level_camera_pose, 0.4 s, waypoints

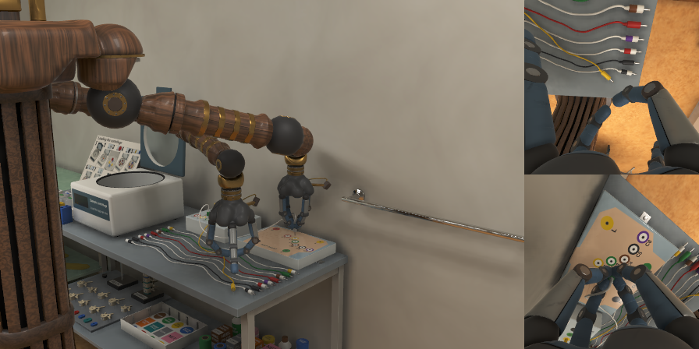R 109 646 1889, 0 100 -1, -83 -1 -56, 5, tips 0 -11 178, 11 0 178, 0 14 178, -14 0 179. L -96 637 1570, 0 100 0, 100 0 9, 11, tips 0 16 163, 145 0 159, 0 -16 163, -146 0 157. Base. Camera 755, 0 24 97, 100 1 0
R527662722500600499417499444005t500500500i500500500m500500500r500500500 L476659643500600500600500509011t500500500i500500500m500500500r500500500 B500500500

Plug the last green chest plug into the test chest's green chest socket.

R527662722500600499417499444000t500526482i464500471m500463471r539500470 L476679642500600500600500509012t500499500i502500498m500499500
